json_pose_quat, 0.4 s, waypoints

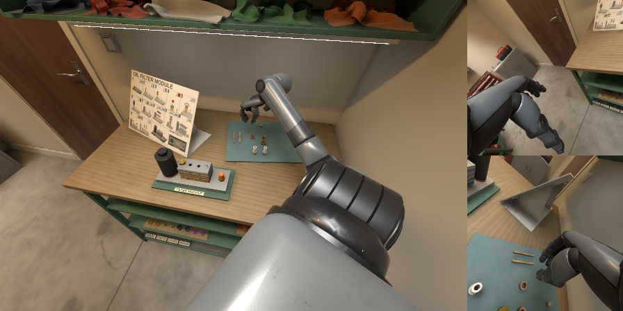R 493 -601 131, 3 -10 -99, 97 22 1, 15, tips 17 31 124, 25 62 125, 6 63 124, -13 40 67. L 542 272 254, 0 0 -100, -100 0 0, 96, tips 17 13 122, 29 -106 123, 6 -107 125, -18 -107 121. Base. Head -48 48. Camera 103 -59 624, 45 -50 -74, -74 -67 0
{"right": {"position": [0.493, -0.601, 0.131], "rotation": [0.042, 0.623, 0.781, -0.029], "gripper": 0.015, "thumb": [0.017, 0.031, 0.124], "index": [0.025, 0.062, 0.125], "middle": [0.006, 0.063, 0.124], "ring": [-0.013, 0.040, 0.067]}, "left": {"position": [0.542, 0.272, 0.254], "rotation": [0.000, 0.707, -0.707, 0.000], "gripper": 0.096, "thumb": [0.017, 0.013, 0.122], "index": [0.029, -0.106, 0.123], "middle": [0.006, -0.107, 0.125], "ring": [-0.018, -0.107, 0.121]}, "base": [0.000, 0.000, 0.000], "head": [-0.839, 0.839]}

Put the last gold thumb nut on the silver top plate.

{"right": {"position": [0.491, -0.575, 0.126], "rotation": [0.002, 0.563, 0.826, 0.002], "gripper": 0.016, "index": [0.025, 0.063, 0.125], "middle": [0.006, 0.063, 0.125]}, "left": {"position": [0.542, 0.273, 0.254]}}
